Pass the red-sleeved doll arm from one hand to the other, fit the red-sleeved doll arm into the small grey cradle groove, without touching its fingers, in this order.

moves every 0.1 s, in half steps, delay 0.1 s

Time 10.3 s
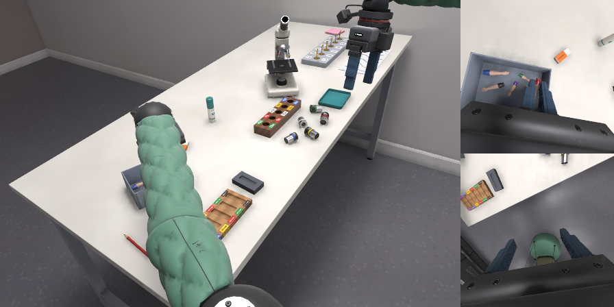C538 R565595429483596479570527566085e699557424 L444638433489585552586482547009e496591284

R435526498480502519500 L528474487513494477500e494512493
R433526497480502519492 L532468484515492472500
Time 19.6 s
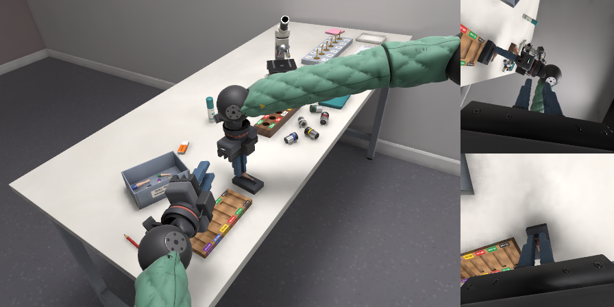C538 R495653425500600499567501574010e618569404 L478614386527502596478403508022e480637210

hold
R504498500 L504496502
hold
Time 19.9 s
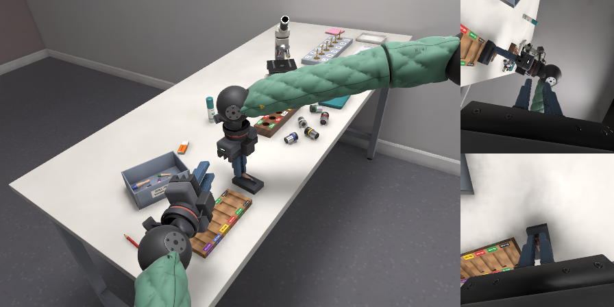C538 R495653425500600499567501574010e618569404 L479614386527502596478403508022e480637210

hold
hold
R504504502502498501500
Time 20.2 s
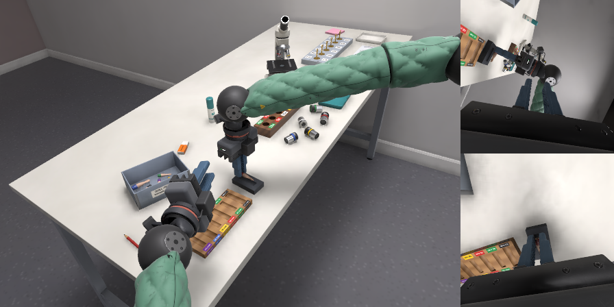C538 R495653425500600499567501574010e619569404 L479614386527502596478403508022e480637210

R504510502
R504510500
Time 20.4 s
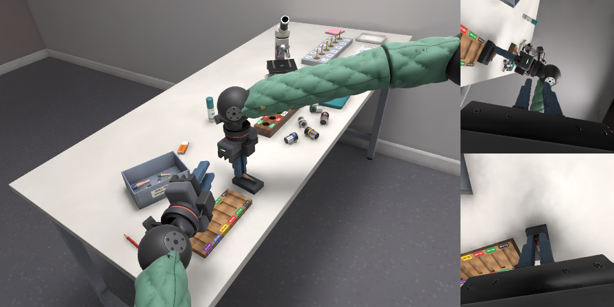C538 R495654425500600500566500575010e619570405 L479614386527502596478403508022e480637210

R503508499
R503504499
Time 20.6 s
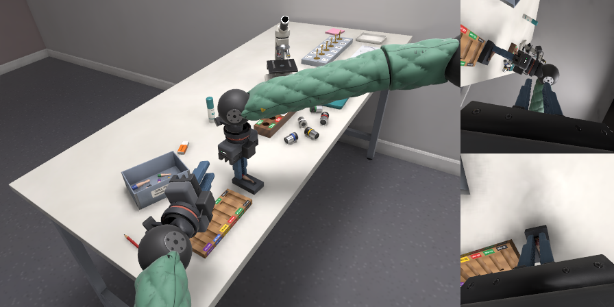C538 R495656425500600500566500575010e619571405 L479614386527502596478403508022e480637210

hold
R504498500
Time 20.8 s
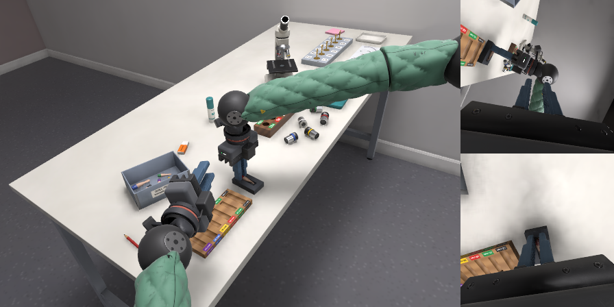C538 R495656425500600500566500575010e618571405 L479614386527502596478403508022e480637210

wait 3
R503496499500500500508
hold
hold
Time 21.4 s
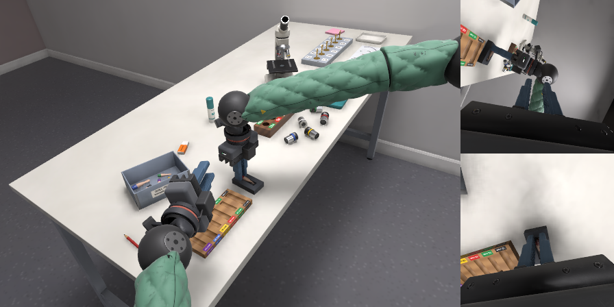C538 R495656425500600500566500575010e618571405 L479614386527502596478403508022e480637210

hold
R502490501
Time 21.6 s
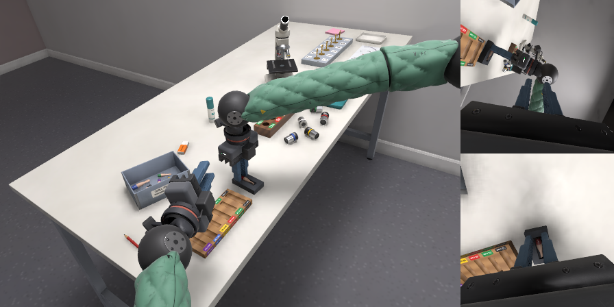C538 R495656425500600500566500575018e618571405 L478614386527502596478403508022e480637210

R502480501
R503466499
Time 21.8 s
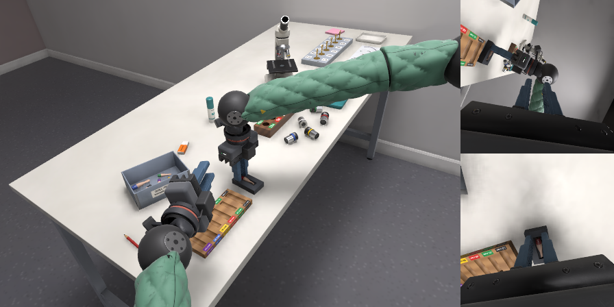C538 R495655425500600500566500575018e618570405 L479615386527502596478403508022e480637210

R505450498
R516434499
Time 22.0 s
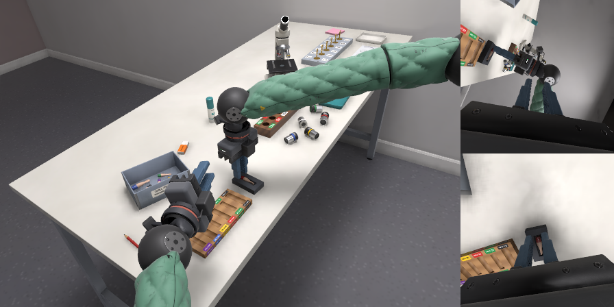C538 R495651425500600500566500575018e619568405 L479615386527502596478403508022e480637210

R533422500e516468503
R551418500e532460511
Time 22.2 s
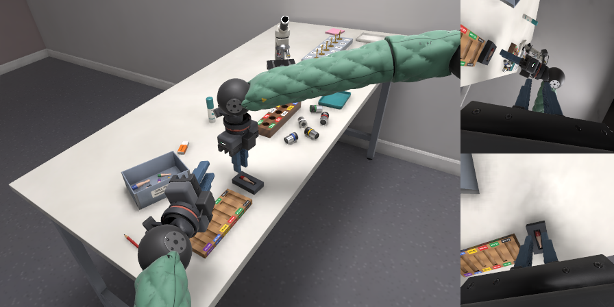C538 R497644425500600500566500575018e623563406 L478615386527502596478403508022e480637210

R564422501
R560438499 L504496500
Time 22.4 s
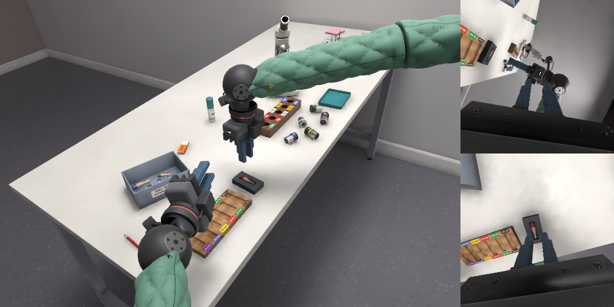C538 R503636425500600500566500575018e630557409 L479614386527502596478403508022e480637210

R547454500 L504496502
R527472499
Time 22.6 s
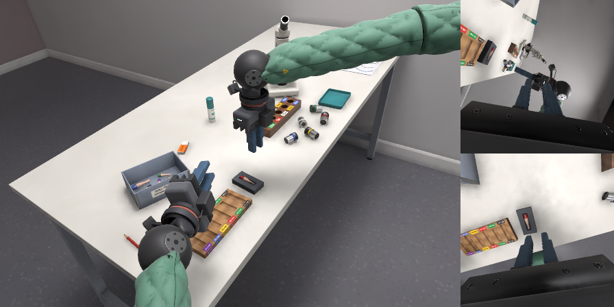C538 R509630425499600500566500575018e636554411 L479614386527502596478403508022e480637210

R513486500
L503498499
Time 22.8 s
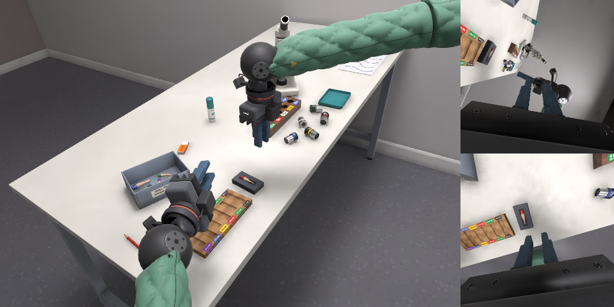C538 R511627425500600500566500575018e637553411 L479614386527502596478403508022e480637210

hold
hold
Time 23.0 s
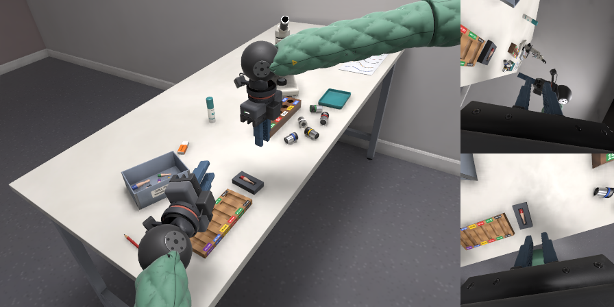C538 R511627425500600500566500575018e637553411 L479615386527502596478403508022e480637210

hold
R504498500
hold
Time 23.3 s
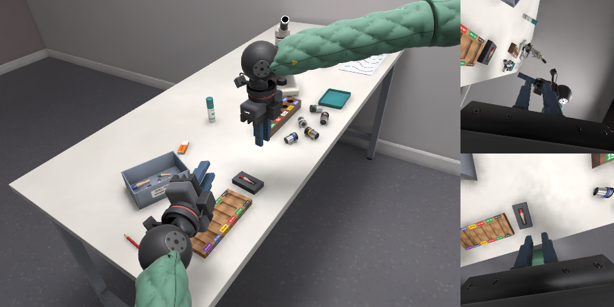C538 R511627425500600500566500575018e637553411 L479614386527502596478403508022e480637210

L502496501
hold
hold
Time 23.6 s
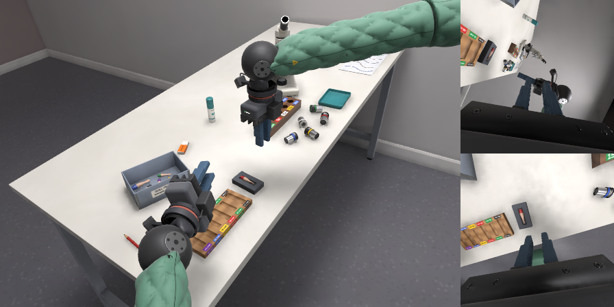C538 R511627425500600500566500575018e637553411 L479614386527502596478403508022e480637210

hold
hold
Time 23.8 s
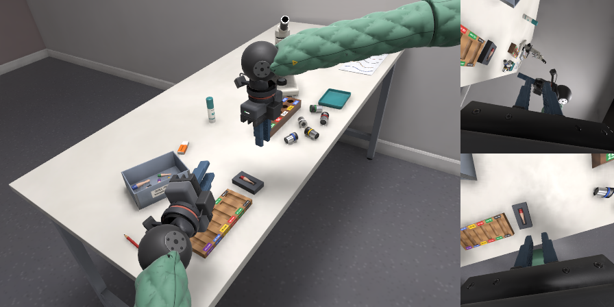C538 R511628425500600500566500575018e637553411 L479614386527502596478403508022e480637210

hold
hold
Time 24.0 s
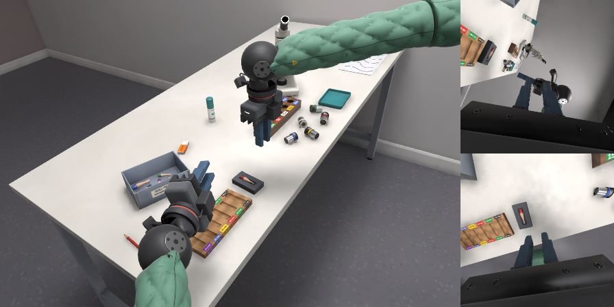C538 R511628425500600500566500575018e637553411 L479614386527502596478403508022e480637210

hold
hold
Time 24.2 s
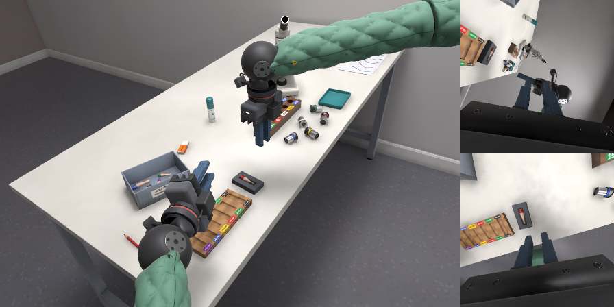C538 R511628425500600500566500575018e637553411 L479614386527502596478403508022e480637210

hold
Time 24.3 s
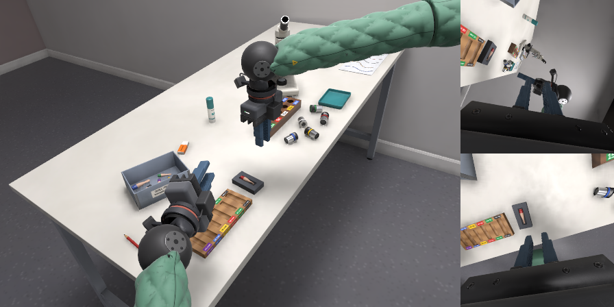C538 R511628425500600500566500575018e637553411 L479614386527502596478403508022e480637210

R503496499
done
